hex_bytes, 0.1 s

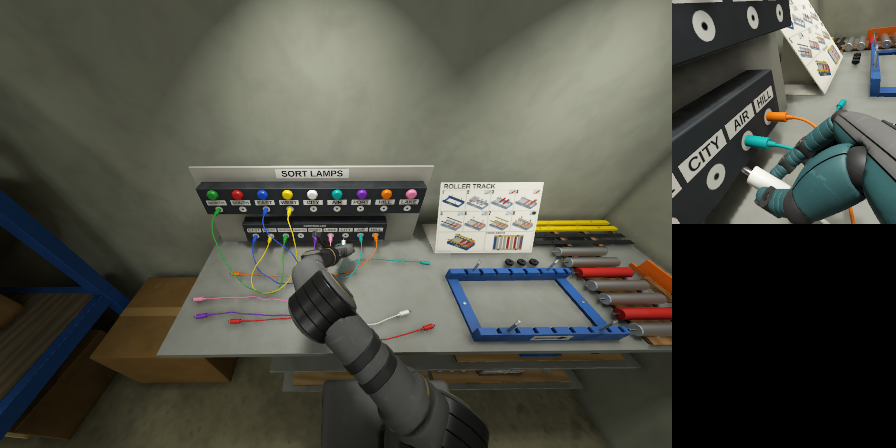R 31 628 587, -3 59 81, 100 0 4, 4, tips 14 27 104, 13 49 105, 5 38 52. Base. Head 0 42. Camera 740, 0 66 75, 100 0 0

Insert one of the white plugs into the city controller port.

81A8088787F1800809FFF8058157F98077EC7F3800800800800800800800800
